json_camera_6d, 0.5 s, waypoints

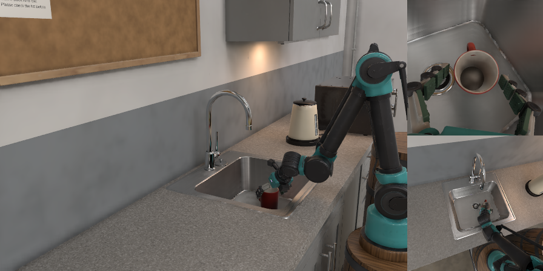R 288 254 1647, -18 57 80, 95 -11 29, 104. Camera 782, -3 -96 -28
{"arm": {"position": [0.288, 0.254, 1.647], "rotation": [-0.249, -0.813, 0.526, 0.952, -0.105, 0.288], "gripper": 0.104}}

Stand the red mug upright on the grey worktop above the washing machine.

{"arm": {"position": [0.287, 0.260, 1.655], "rotation": [-0.258, -0.812, 0.524, 0.948, -0.109, 0.299], "gripper": 0.104}}
